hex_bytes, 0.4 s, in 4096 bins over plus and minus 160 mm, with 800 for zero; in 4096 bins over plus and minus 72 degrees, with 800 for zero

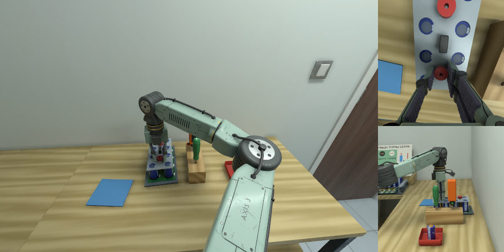R -125 453 491, 0 100 0, 98 0 21, 26. Base. Camera 553, 0 52 85, 100 0 0

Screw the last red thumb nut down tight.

7FF7FB8028037FFD2EDBC800800800
